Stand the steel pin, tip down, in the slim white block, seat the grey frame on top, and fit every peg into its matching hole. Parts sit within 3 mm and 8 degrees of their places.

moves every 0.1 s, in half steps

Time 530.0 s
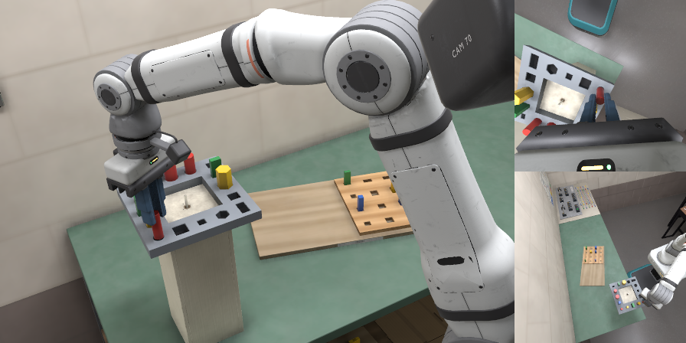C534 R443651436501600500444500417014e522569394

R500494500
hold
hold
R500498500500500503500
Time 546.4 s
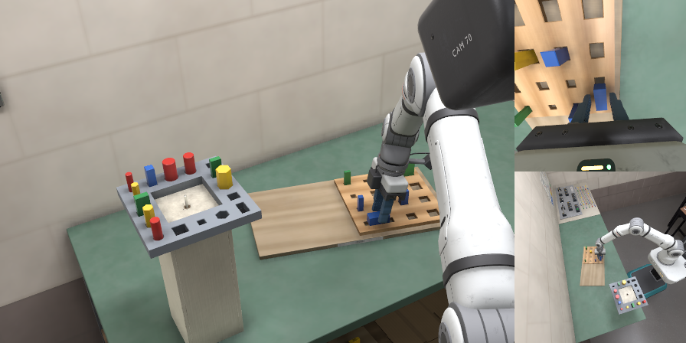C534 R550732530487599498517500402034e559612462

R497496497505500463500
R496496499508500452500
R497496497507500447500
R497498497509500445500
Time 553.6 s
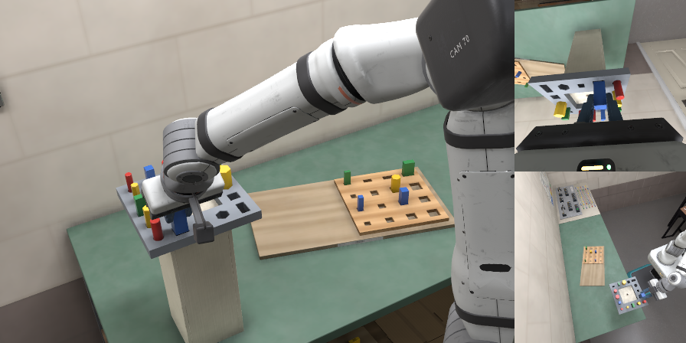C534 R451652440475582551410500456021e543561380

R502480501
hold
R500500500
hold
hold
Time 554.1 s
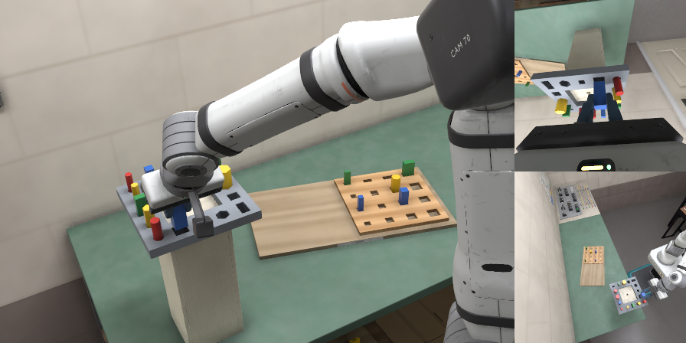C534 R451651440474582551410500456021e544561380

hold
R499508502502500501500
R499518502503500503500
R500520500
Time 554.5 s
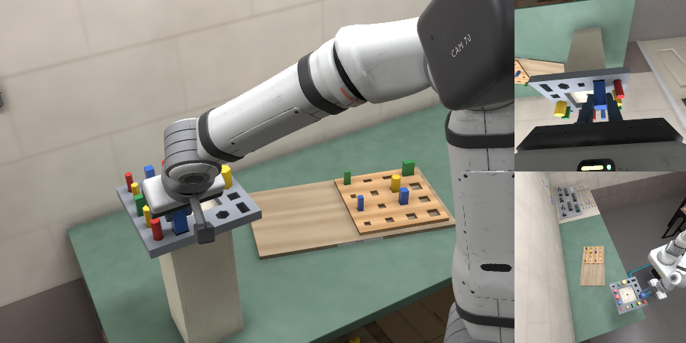C534 R451653440474581552410499456021e543561380

R500514500502498501500
R500508500
hold
hold
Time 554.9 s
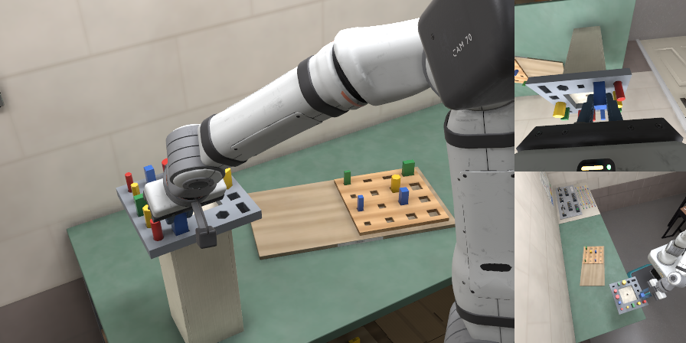C534 R451654441473581552411499455021e543561380

hold
R500500500
hold
hold
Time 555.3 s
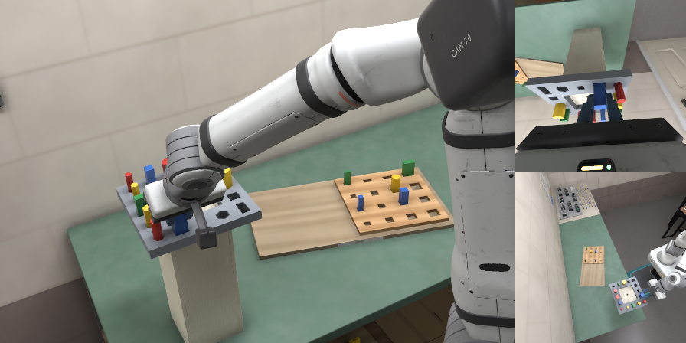C534 R451655441473581552411499455021e542561380

R500504500
R500508500
R500512500
R500510500
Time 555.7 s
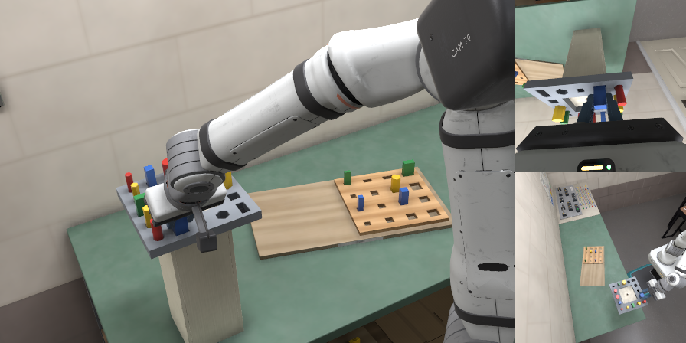C534 R451657441473581552411499455021e542561381

hold
hold
R500500500500500500510
R500500500500500500509
hold
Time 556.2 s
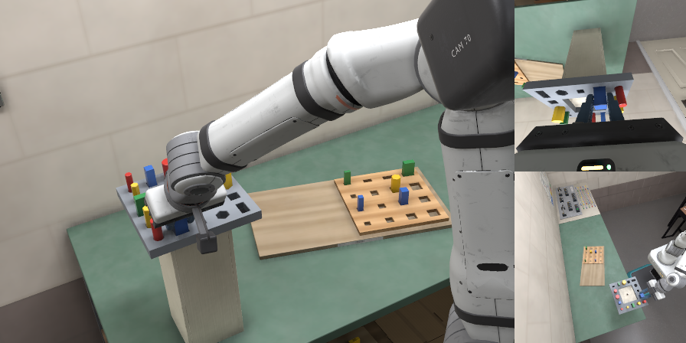C534 R451657441473581552411499455029e541561381

hold
R500498500
R500484500
R500468500
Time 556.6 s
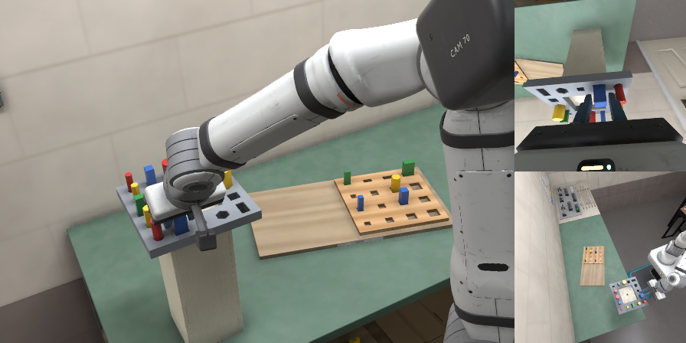C534 R451655441473581552411499455030e542561381

R501458498
R506456502
R524460522497502497500
R547470543494504498500
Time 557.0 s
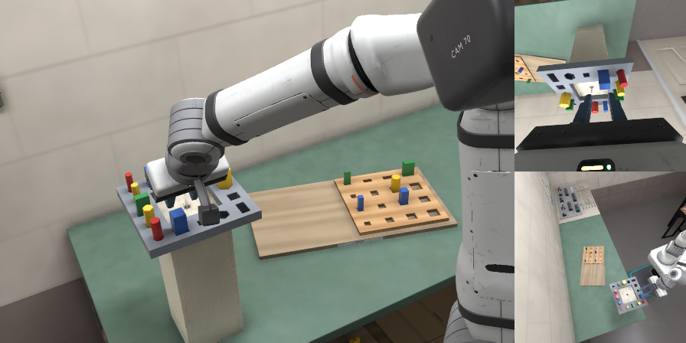C534 R455646444474582551410499456030e547560379

R569484564491504498500
R585494577490506497500
R592500583488506496500
R594504584488506496500
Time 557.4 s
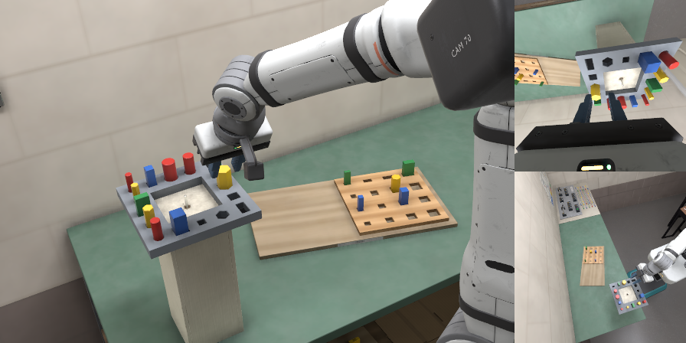C534 R473645461478587545409498459030e552560379

R594512584489506494500
R591522584489506494500
R590534583488506496500
R589546580488506496500
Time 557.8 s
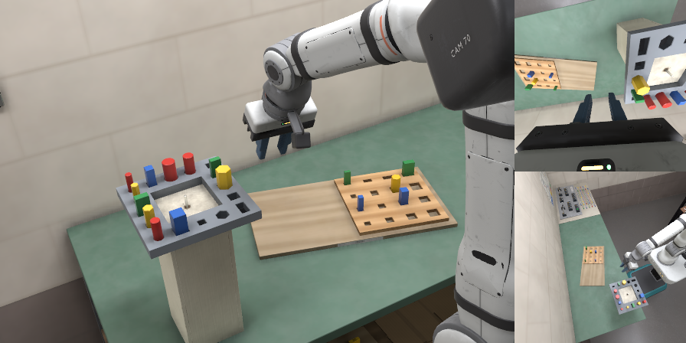C534 R492650479482591537407497463030e551560384

R588558576488508496500
R583564575489508494500
R580568573489506494500
R580568573488506496500
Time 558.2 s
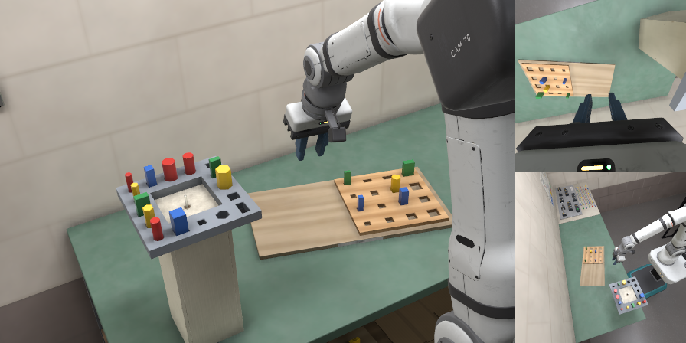C534 R510664495487595530405497468030e548563399

R583568572488506496500
R583566572489506494500
R581566571488506493500
R581566571487506494500
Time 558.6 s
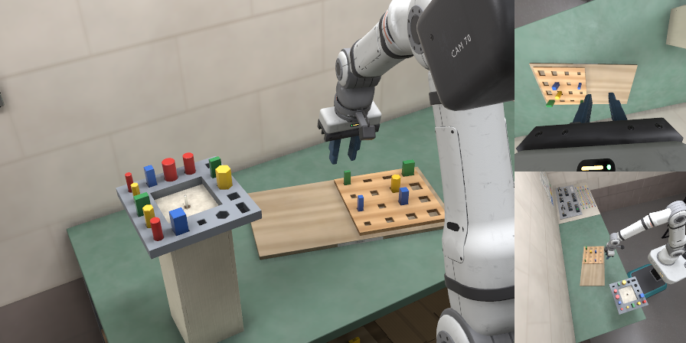C534 R528678511491597521404498472030e548571419

R582568574488506496500
R583566572488506496500
R581566571488506496500
R581566571489506494500
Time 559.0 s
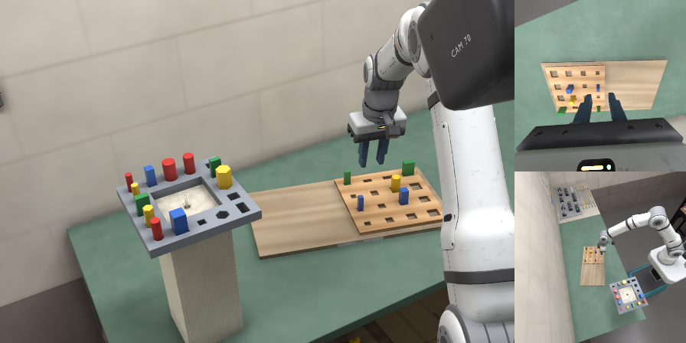C534 R545693527495599512403498476030e553584439

R581566571489506494500
R580564570488506496500
R578568569488506496500
R571572565491506495500
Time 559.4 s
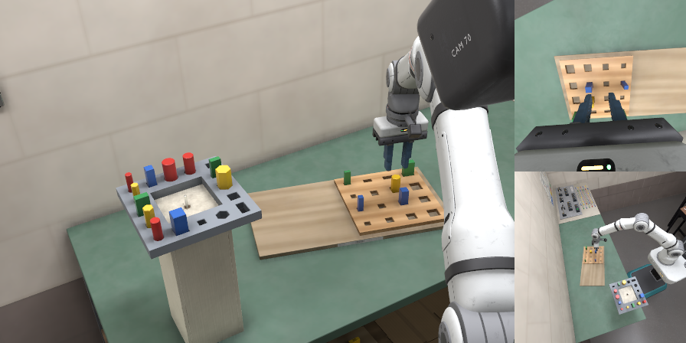C534 R562707543499600502402499481030e560603457

R550576546495504496500
R527576524497502497500
R511562509
R502542504
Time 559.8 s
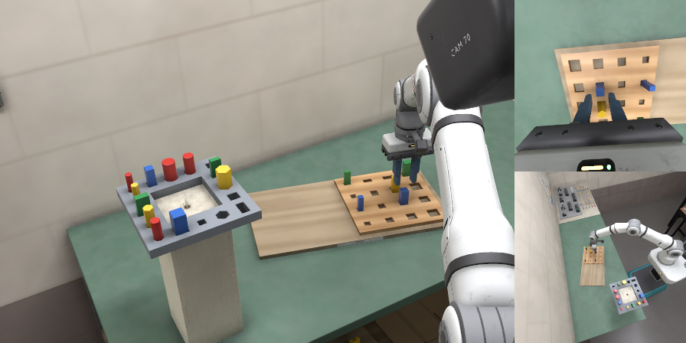C534 R568722548500600500402500482030e564619465

R500520500
R498506499
hold
hold
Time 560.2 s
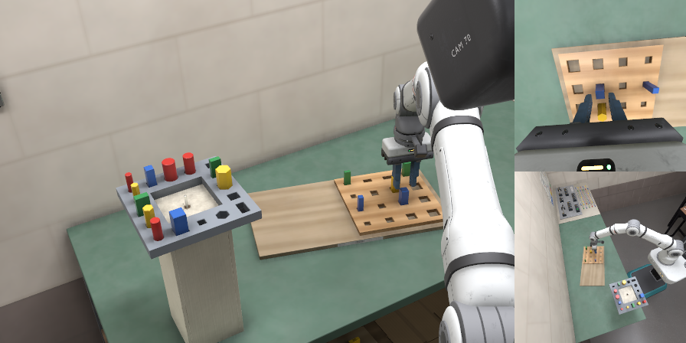C534 R568724548500600500402500482030e564620466

R500512500500502500500
R500526500500504500500
R498532499500504500500
R498528499500504500500
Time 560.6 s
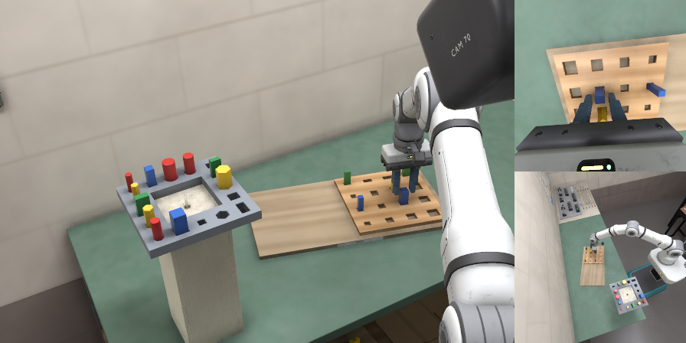C534 R567729548500600500401500485030e564623467

R501516498
hold
R500500500
hold
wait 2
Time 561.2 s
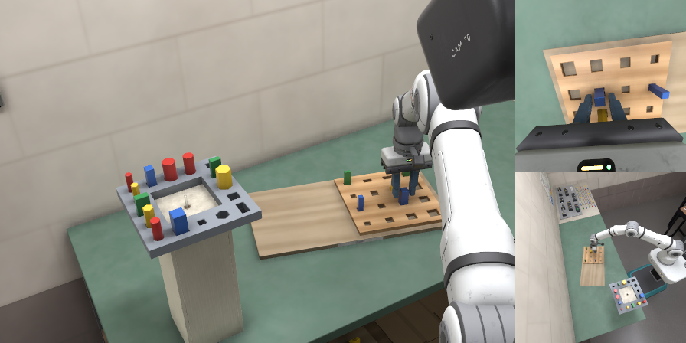C534 R568731548500600500401500485030e564624468

R500500500500500500479
hold
hold
hold
hold
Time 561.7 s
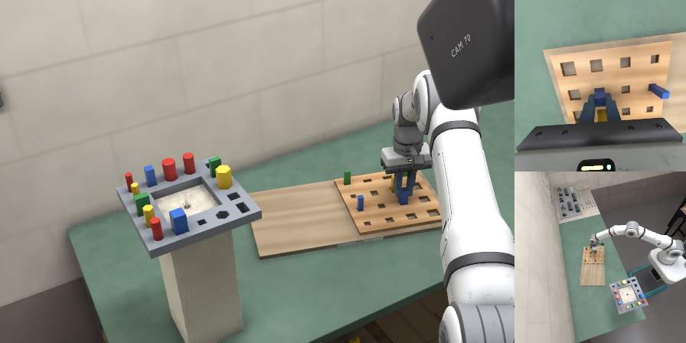C534 R568731548500600500401500485017e564624468

hold
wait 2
R501488498
R501470498
R497448497
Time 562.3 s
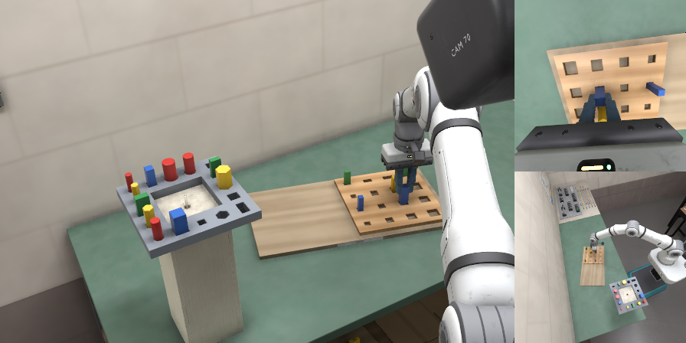C534 R568727547500600500401500485017e564622467

R492430494
R476418478500498500500
R451414455500496500500
R431416439500494500500
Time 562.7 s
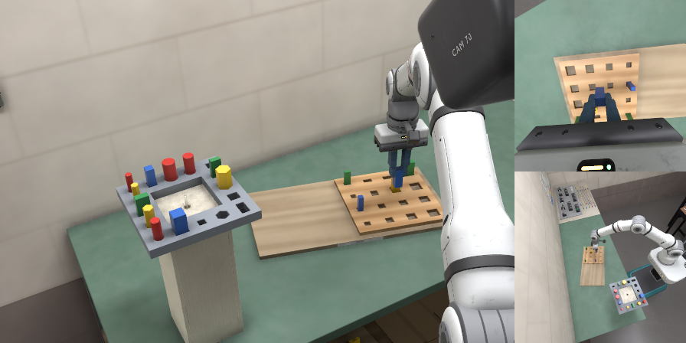C534 R560709541500600501401500483017e561608460

R420422430500492500500
R417426428497492500500
R416426426497492500500
R416426426499492502500
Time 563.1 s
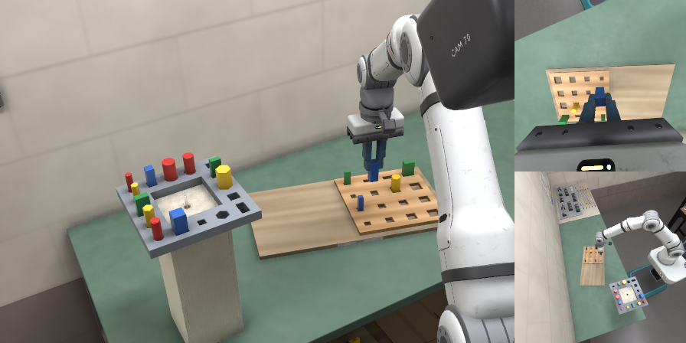C534 R542693525500600501403501477017e552590446

R416426426499492502500
R416426426497492500500
R416426426497490500500
R414426425499490502500
